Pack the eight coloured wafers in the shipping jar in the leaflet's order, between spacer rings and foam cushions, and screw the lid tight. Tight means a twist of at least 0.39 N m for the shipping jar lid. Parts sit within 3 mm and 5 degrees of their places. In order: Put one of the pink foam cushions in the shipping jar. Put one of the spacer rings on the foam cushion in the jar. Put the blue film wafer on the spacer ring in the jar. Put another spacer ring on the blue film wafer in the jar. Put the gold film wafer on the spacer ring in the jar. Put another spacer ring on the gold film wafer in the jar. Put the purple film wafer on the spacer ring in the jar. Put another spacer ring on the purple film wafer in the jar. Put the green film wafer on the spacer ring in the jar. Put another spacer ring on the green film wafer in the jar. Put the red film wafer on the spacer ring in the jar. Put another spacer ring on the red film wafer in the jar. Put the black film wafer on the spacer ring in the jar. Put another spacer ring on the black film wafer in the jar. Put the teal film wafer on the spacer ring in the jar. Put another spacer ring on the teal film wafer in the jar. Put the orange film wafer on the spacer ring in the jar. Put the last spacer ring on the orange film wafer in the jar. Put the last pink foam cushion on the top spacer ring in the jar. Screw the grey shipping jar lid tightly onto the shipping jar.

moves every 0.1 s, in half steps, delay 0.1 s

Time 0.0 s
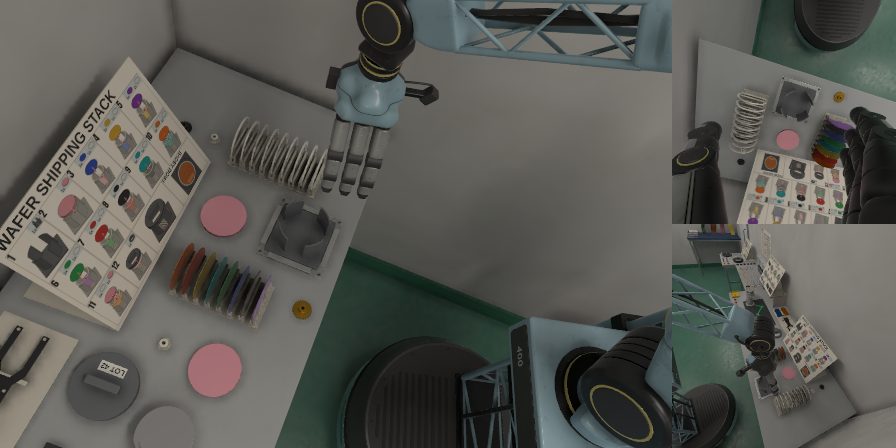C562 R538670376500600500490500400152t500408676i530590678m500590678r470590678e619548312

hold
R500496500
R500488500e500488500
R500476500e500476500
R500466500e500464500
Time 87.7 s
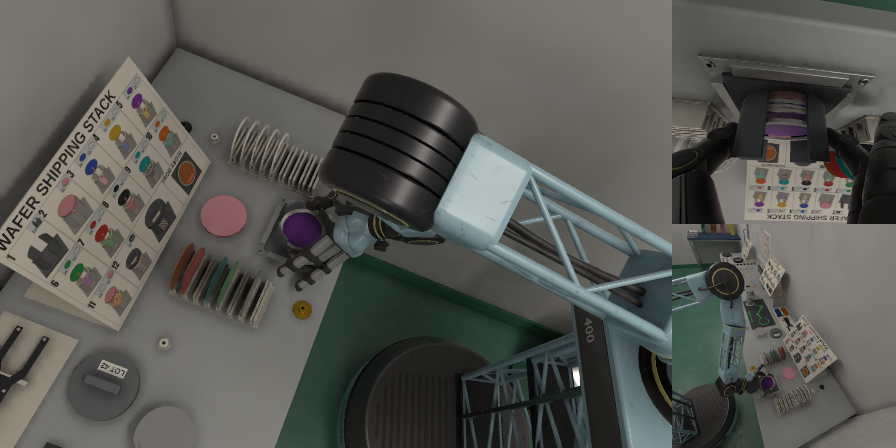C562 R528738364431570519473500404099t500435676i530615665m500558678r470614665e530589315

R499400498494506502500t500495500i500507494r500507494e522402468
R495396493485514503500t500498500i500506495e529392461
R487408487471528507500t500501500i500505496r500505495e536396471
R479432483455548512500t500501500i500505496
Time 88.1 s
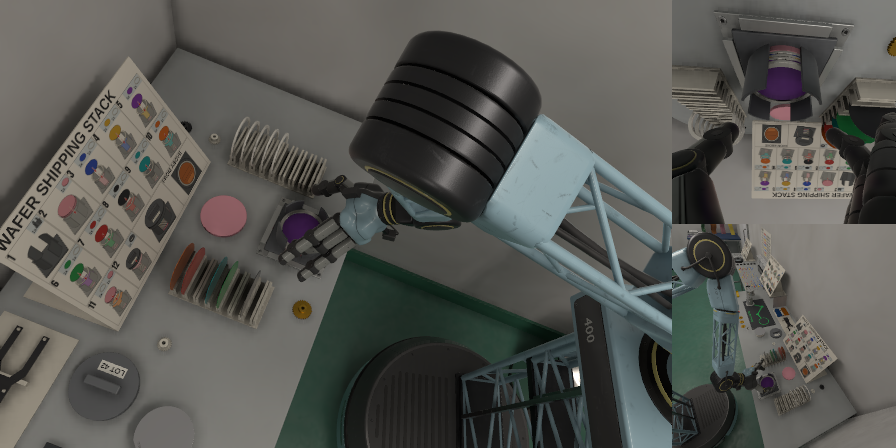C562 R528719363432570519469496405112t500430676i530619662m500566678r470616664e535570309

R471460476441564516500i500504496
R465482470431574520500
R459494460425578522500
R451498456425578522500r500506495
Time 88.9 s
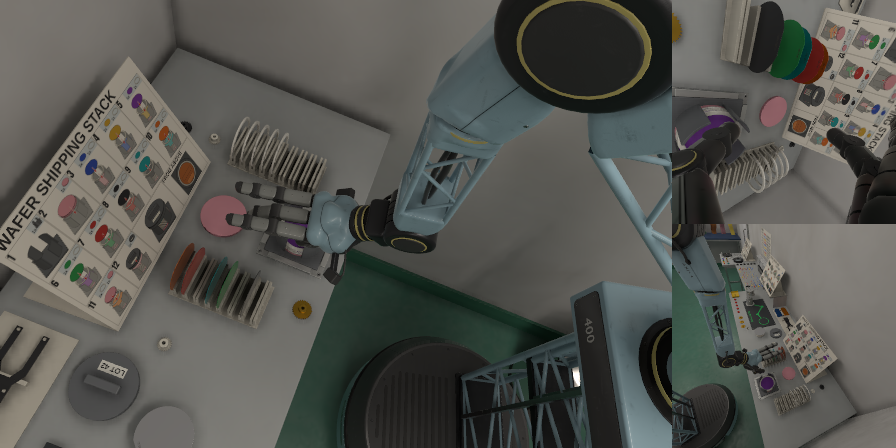C562 R512709349433571522429430510111t500431676i530624657m500566678r470619662e553545321

R449500450426578523500r500505496
R449500450426578526500
R452502455426578526500
R460502462428576525500
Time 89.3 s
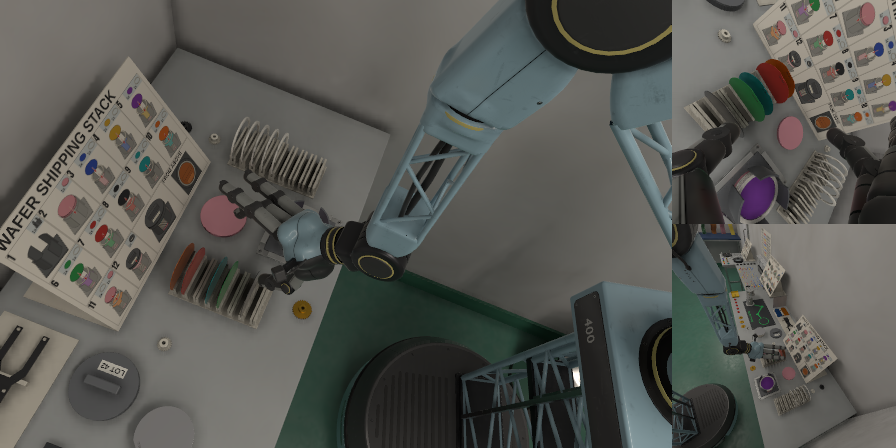C562 R501709339434571524468444577111t500431676i530624657m500566678r470624658e558545330

R467508469434570523500
R476522475443560519500
R483544482458544516500
R489568491475526510500
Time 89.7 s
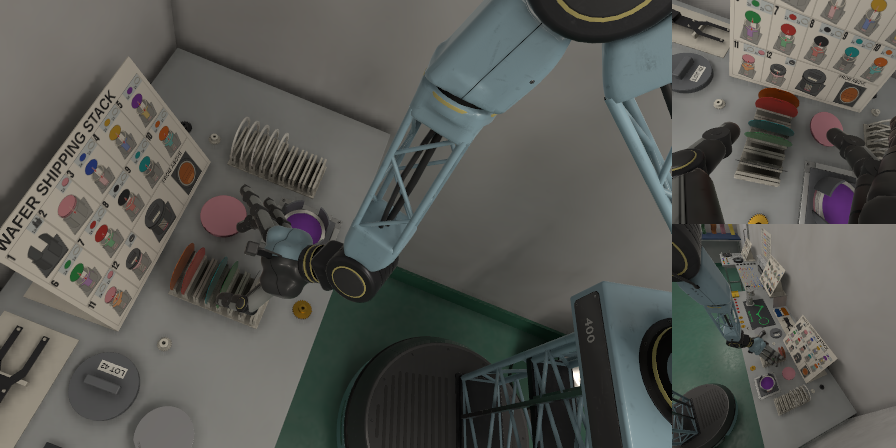C562 R493711332435572524522487597111t500431676i530624657m500566678r470624657e562551342

R497584495489512505500
R499588498
R502578499
R500556500
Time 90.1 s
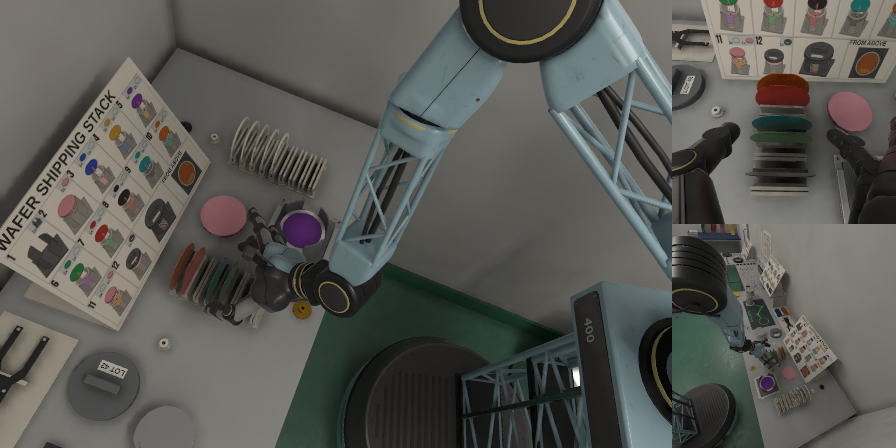C562 R492727330434571525535500594111t500431676i530624657m500566678r470624657e557570350

R502532499
hold
hold
hold
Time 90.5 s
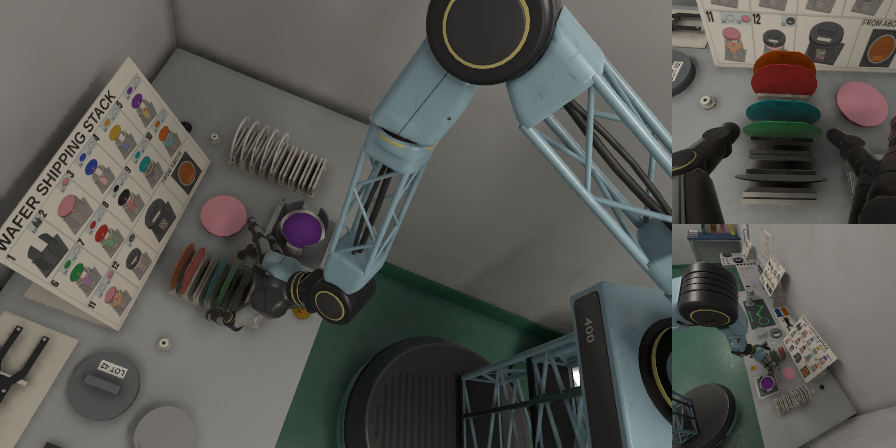C562 R492735330434571525534499594111t500431676i530624657m500566678r470624657e554578352

hold
R500504500t500503500m500497500
R498506501t500507500m500493500
Rt500510500m500495500
Rt500505500m500495500
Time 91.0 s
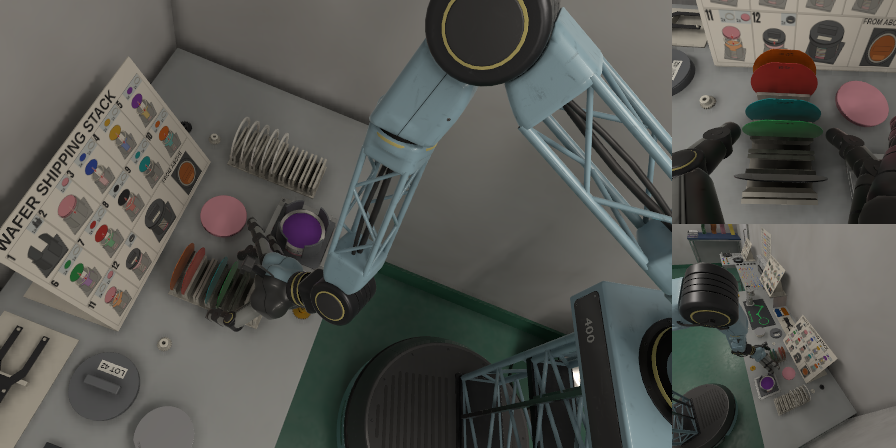C562 R492736330434571525534499594107t500434676i530624657m500564678r470624657e554579352

Rt500501500m500495500
Rt500497500i500499501m500497500r500499501
Rt500497500i500496504r500497503
Rt500501500i500494505m500497500r500496504
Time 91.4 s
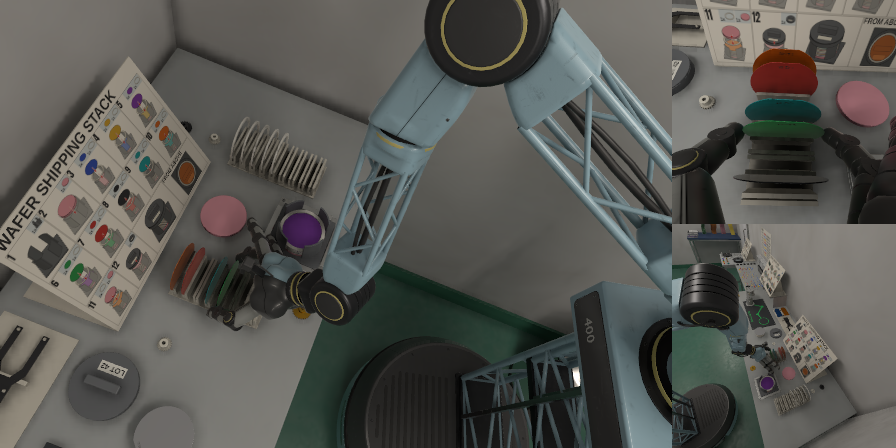C562 R492736330434571524534499594098t500437676i530624657m500559678r470624657e554579352

Ri500494505m500496500
Rt500503500i500497502m500496500
Rt500503500i500497502m500496500
R500492500r500499501
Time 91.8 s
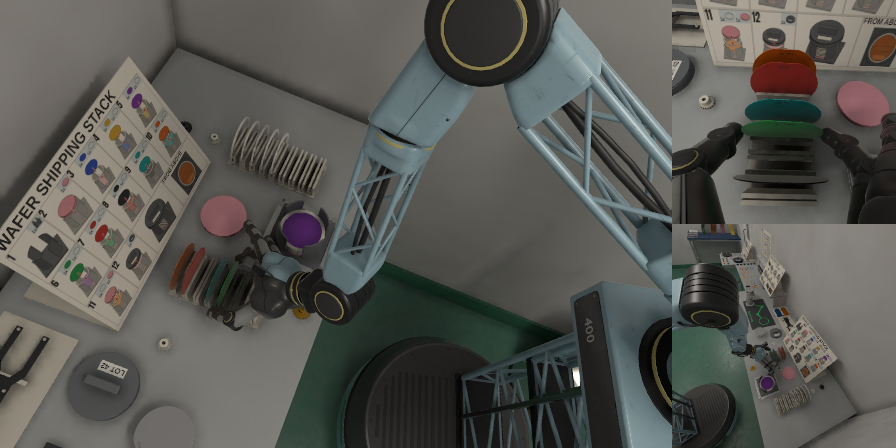C562 R492736330434571524534499594097t500436676i530618662m500557678r470621661e554579352

R500482500
R502462499i500499501m500496500
R502446499
R500432500
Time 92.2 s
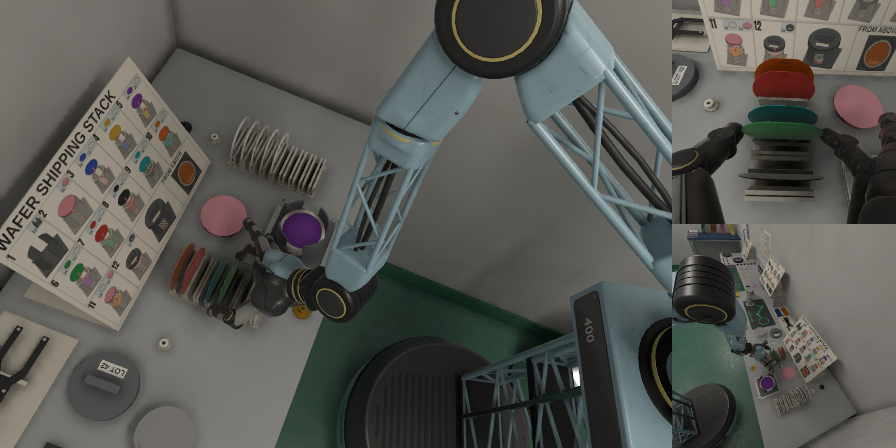C562 R492731330434571525534499594097t500437676i530616664m500557678r470620661e555575351

R500428500502498499500
R503428505508488494500
R508432509520474491500
R516446516539454483500
